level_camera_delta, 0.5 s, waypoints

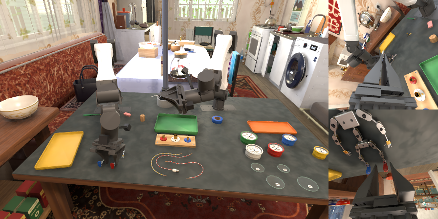R -184 504 537, -9 91 -40, 99 2 -17, 34. L -8 321 724, -98 22 -4, 18 88 45, 4. Camera 527, 0 47 88, 100 -1 0

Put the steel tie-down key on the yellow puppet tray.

R510410530492468495499 L500510500482504500498
